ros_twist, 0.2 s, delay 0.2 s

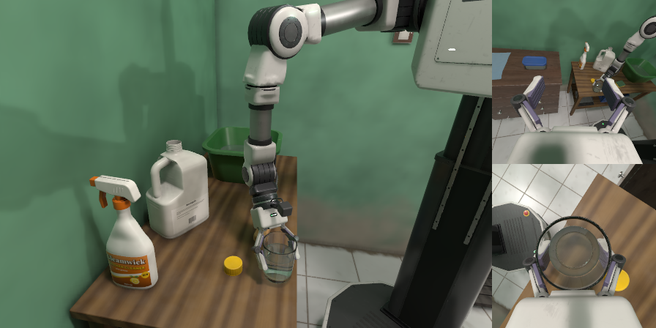R 492 -167 54, 11 56 -82, 98 -18 0, 78. L 546 279 524, 51 -81 -27, -82 -56 14, 96. Camera 849 184 517, -53 -74 -40, -82 57 2

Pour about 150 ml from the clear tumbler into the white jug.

right_twist: {linear: {x: -0.029, y: -0.173, z: 0.140}, angular: {x: 0.00, y: 0.00, z: -0.09}}
right_gripper: {position: 0.068}
left_twist: {linear: {x: 0.000, y: 0.000, z: 0.000}, angular: {x: 0.00, y: 0.00, z: 0.00}}
left_gripper: {position: 0.096}
